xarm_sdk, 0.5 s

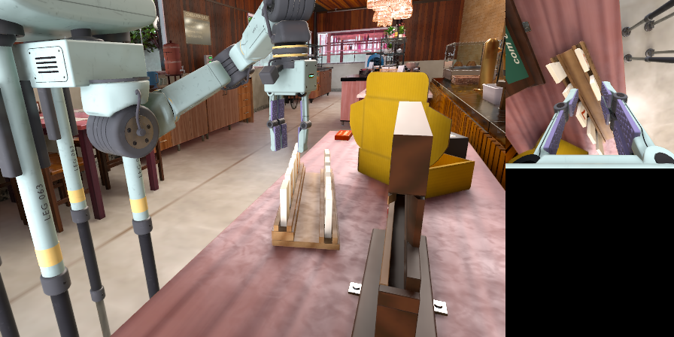R 571 70 974, 0 0 -100, -97 23 0, 38. Base. Camera 745 -537 1116, -37 88 -30, 93 38 -4
arm.set_servo_cartesian([570.8, 69.5, 973.8, -179.8, -0.2, -103.6])
arm.set_gripper_position(273)
base.move(0.0, 0.0, 0.0)

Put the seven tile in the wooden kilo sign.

arm.set_servo_cartesian([614.6, 154.9, 948.9, -179.8, -0.2, -83.6])
